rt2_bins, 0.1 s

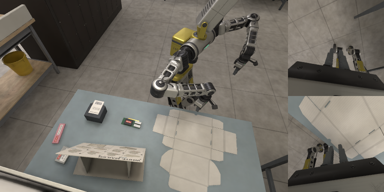R 297 -311 134, 0 0 -100, -10 -99 0, 16. L 350 192 133, 0 0 -100, -10 -99 0, 16. Base. Camera 395 -966 1008, -41 45 -79, 75 66 -1

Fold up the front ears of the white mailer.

0 128 128 128 128 128 128 217 128 128 128 128 128 128 217 149 128 128
